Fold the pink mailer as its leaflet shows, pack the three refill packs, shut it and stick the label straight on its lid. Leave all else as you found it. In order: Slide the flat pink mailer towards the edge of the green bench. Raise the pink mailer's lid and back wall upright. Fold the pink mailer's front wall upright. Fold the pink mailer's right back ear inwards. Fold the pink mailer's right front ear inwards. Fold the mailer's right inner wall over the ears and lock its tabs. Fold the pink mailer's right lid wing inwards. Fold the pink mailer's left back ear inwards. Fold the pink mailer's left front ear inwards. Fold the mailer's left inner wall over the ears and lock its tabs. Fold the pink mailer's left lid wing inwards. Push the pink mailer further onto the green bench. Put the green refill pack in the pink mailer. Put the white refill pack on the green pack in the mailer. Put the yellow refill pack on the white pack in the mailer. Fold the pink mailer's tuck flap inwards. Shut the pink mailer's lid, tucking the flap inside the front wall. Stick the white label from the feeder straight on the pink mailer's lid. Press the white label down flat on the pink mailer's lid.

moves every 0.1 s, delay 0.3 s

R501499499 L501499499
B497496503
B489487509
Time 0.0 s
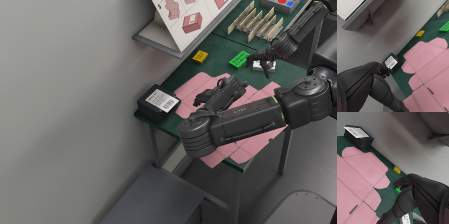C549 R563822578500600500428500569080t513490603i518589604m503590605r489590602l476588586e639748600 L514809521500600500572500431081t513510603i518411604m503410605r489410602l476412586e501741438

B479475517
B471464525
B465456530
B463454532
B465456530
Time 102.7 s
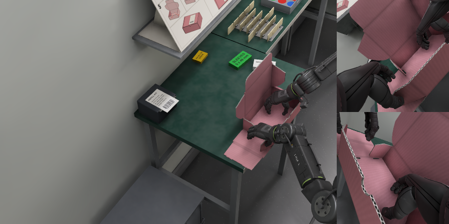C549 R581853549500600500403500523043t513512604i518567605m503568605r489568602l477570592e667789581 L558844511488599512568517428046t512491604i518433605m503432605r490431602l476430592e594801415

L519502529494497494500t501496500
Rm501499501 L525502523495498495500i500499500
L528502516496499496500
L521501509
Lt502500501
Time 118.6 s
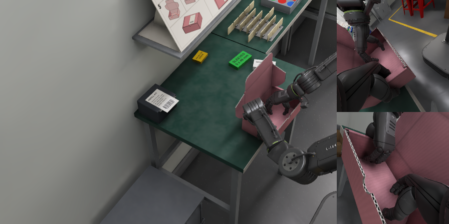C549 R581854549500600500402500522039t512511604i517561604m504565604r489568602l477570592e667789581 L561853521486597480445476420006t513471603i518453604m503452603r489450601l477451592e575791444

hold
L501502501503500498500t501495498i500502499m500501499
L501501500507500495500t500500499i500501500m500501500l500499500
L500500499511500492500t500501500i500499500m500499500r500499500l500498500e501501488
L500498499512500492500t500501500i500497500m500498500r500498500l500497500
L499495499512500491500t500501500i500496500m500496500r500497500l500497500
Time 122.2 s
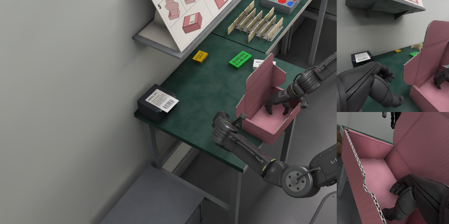C549 R581854549500600500402500522040t512511604i517562604m504565604r489568602l477570592e667789581 L534827520552577538559500419044t513489605i518433605m503432605r489432602l477431592e574789429

L534500489494501515500
L537499498492502522500
L538496510491503528500
L535493519491502532500i501503500
L529493528492499534500i502503500
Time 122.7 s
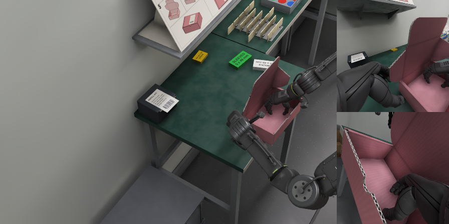C549 R581854549500600500402500522040t512511604i517562604m504564604r489568602l477570592e667789581 L545827518547581536559502419045t513489605i517431605m503432605r489432602l477431592e577789419

L522495534495495533500i502503500
L514500538500488529500i502502500
L508504538504483524500
L500507537507479518500i501499500
L494509534508480514500i500498500
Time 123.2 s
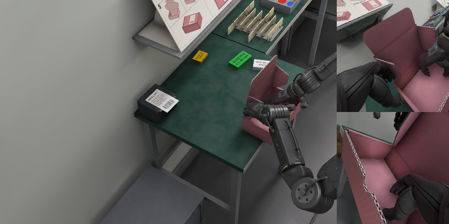C549 R581854549500600500402500522040t512511604i517562604m504565604r489568602l477570592e667789581 L558826524503597523555518418043t513489605i517434605m503432605r489432602l477431592e581794421

L494507524506486509500
L496505513i499498500m501497501
L498502505501497502500m501497501
L499501501500499500500m501497501
hold
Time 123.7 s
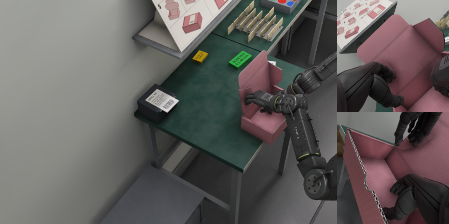C549 R581854549500600500403500522040t513512604i517564605m503566605r489568602l477570592e667789581 L558828539472592528566539436043t513489605i518434605m503434605r489432602l477431592e595807437

Lm501497500
L499500498499502499500
L496497488496511494500
L495494476493522487500m500498500
L496491466492528482500
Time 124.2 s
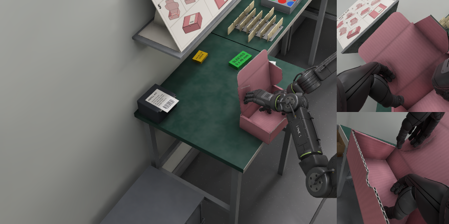C549 R581854550499600500403499522039t514513604i517565605m503566605r489568602l477570592e667789581 L557828540470591527567541438044t513489605i517432605m504432605r489432602l477431592e597808439

L501489462493528478500
L508488461496520474500
L514488463499513473500m500501500
L513491473500506479500e488476473
hold
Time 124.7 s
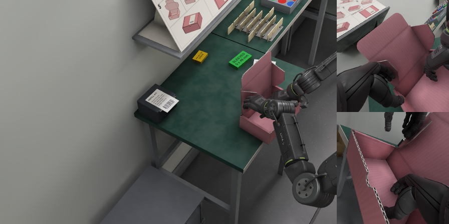C549 R581854550499600500403499522039t514513604i517565605m503566605r489568602l477570592e667789581 L557826530493597525553525419045t513489605i517432605m504431605r489432602l477431592e583797426

hold
hold
hold
hold
hold
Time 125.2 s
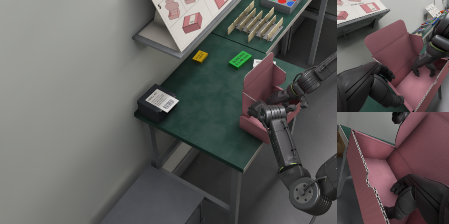C549 R581854550499600500403499523039t514513604i517565605m503566605r489568602l477570592e667789581 L562823520520595523548511413044t513489605i517432605m504432605r489432602l477431592e577788416

L500500499
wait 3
R500500502500506500500e498500498 L496499479495500512500
R496495502501512502500 L489498458491499522500
R486492496505521508500 L480495444490498525500
R478491487508528514500 L474493444493496519500
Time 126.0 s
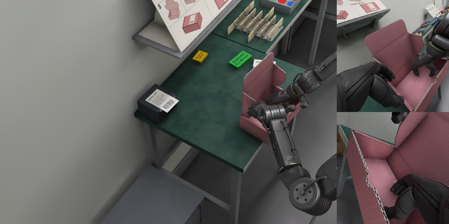C549 R581854550499600500403499523039t514513604i517565605m503566605r489568602l477570592e667789581 L561823520520595523548511413044t513489605i517432605m504432605r489432602l477431592e577788416

R473493481511532518500t500499500i500501500m500501500e476526454 L468488446497494511500
R472496482511532519500 L466485449500493505500
R480497488508522514500 L474487465
L487493482
hold
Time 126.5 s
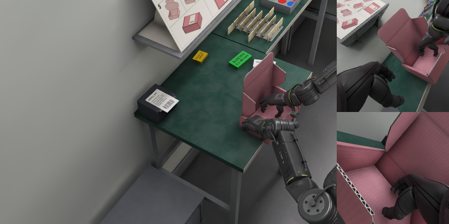C549 R573851547486598511417483553043t513512604i517567605m504567605r489568602l477570592e662795572 L550821498493599514550516415044t513489605i517432605m504432605r489432602l477431592e579777400

hold
hold
hold
R497499502501501501500 L487491484501497500500
R494499505501502502500 L476484471501495501500
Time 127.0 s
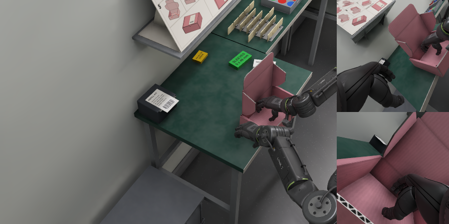C549 R569851545479596518428472563043t513512604i517568605m504568605r489568602l477570592e657799563 L545818491492599514552516416044t513489605i517432605m504432605r489432602l477431592e580769393

R490499509 L476484471501495501500
R488499511
R485499515
R482499517
R480499520
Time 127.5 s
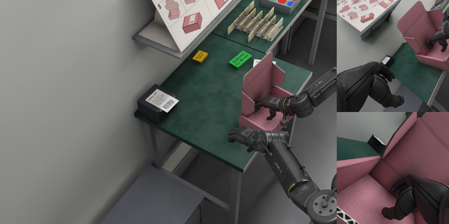C549 R566851546478596520429471564043t513512604i517568605m504568605r489568602l477570592e656798562 L539815484490598515555517419044t513489605i517432605m504432605r489432602l477431592e580761389

R477499521
R474499523
R472499526e477486494
R469499529e473483491
R470499529
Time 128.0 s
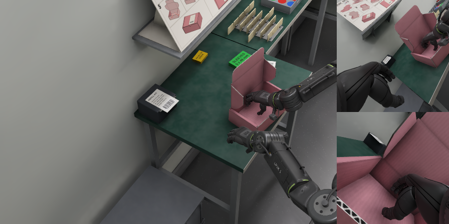C549 R557851554478596520429471564043t513512604i517568605m504568605r489568602l477570592e651796561 L538814483490598515556518419044t513489605i517432605m504432605r489432602l477431592e580760388

R478498520
hold
R498498503
hold
hold
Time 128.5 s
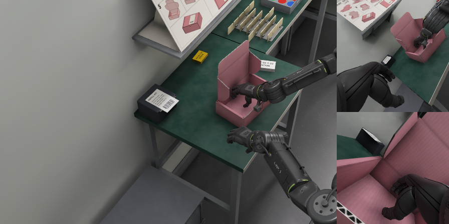C549 R545851564479596519429471565043t513512604i517568605m504568605r489568602l477570592e642790557 L538814483490598515556518419044t513489605i517432605m504432605r489432602l477431592e580760388

hold
hold
hold
R502499500 L502499500
hold
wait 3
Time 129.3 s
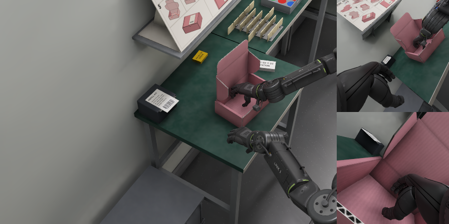C549 R545851565478596520429471564043t513512604i517568605m504568605r489568602l477570592e641789557 L538814483490598515556518419044t513489605i517432605m504432605r489432602l477431592e580760388

Re502507492
Re505512487
Re506515483
Re506514483
hold
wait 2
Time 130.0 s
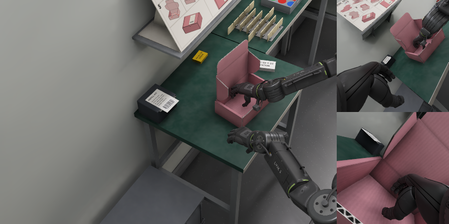C549 R545850565478596519429471564043t513512604i517568605m504568605r489568602l477570592e643792554 L538814483490598515556518419044t513489605i517432605m504432605r489432602l477431592e580760388

hold
R508489495t500497500i500503500m500502500r500502500l500503500
R514477489499501499500t500491500i500508500m500508500r500508500l500507499
R519459486494502494500t500486500i500513500m500513500r500513500l500511497
R524447486491503490500
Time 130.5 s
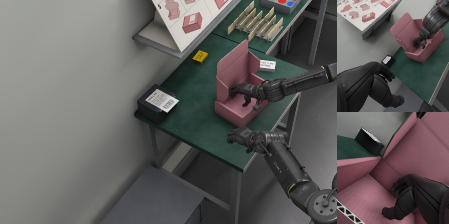C549 R545851565478596520429471564043t513512604i517568605m504568605r489568602l477570592e644795551 L538814483490598515556518419044t513489605i517432605m504432605r489432602l477431592e580760388

R540449493496502495500t500494500
R558461502504501503500
R570478518508500508500l500501500
R572489532507500507500e571510537
R564496547503498502500e566497541
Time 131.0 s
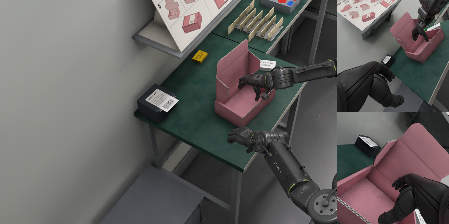C549 R553835560485598514429480568070t513498604i517581605m504581605r489581602l477581589e651797557 L538814483490598515556518419044t513489605i517432605m504432605r489432602l477431592e580760388

R554500557500496498500e558485543
R536501566497494493500e541476542
R518502571493492489500e521469540
R495505575487491483500
R479507571483491481500
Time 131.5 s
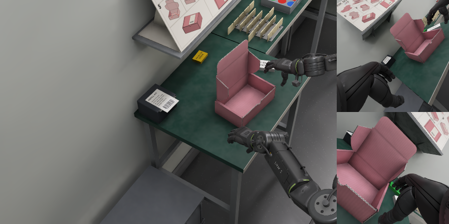C549 R582829577478596520429471564071t513498604i517581605m504581605r489581602l477582589e679800573 L538814483490598515556518419044t513489605i517432605m504432605r489432602l477431592e580760388

R479504550486494485500
R487500525
hold
hold
hold
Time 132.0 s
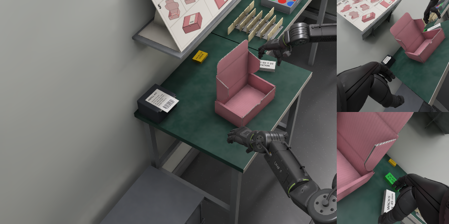C549 R579832603498600502419497558071t513498604i517581605m504581605r489581602l477582589e675787586 L538814483490598515556518419044t513489605i517432605m504432605r489432602l477431592e580760388

hold
B506502496
B517505489
B530509482
B540512476
